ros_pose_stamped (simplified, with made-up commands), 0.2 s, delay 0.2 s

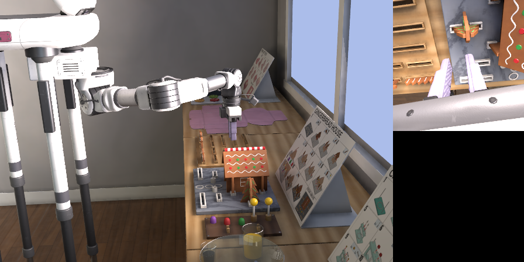R 727 36 952, 1 0 -100, 13 -99 0, 22. Base. Camera 589 -1731 1529, 0 95 -30, 100 -1 -4
pose: {position: {x: 0.7274, y: 0.0359, z: 0.9517}, orientation: {x: -0.998, y: -0.068, z: -0.005, w: 0.002}}
gripper: {position: 0.0224}
base: {forward: 0.0000, left: 0.0000, turn_left: 0.000}

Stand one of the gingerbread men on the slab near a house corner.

pose: {position: {x: 0.7027, y: 0.0831, z: 0.9484}, orientation: {x: -0.976, y: -0.219, z: -0.001, w: 0.003}}
base: {forward: 0.0000, left: 0.0001, turn_left: 0.000}
